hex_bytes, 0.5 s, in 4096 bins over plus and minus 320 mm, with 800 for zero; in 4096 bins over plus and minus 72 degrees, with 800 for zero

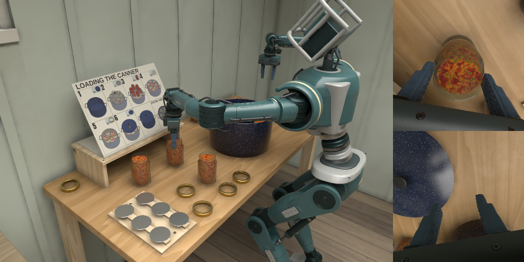R 407 514 1705, 1 100 -1, 83 -1 -55, 50. L -88 649 1188, 0 100 -1, 0 -1 -100, 70. Base. Camera 765, 0 45 89, 100 -1 0

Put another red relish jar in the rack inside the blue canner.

8008008008008008008BB80F7F679080F7FF7F87D1800800800
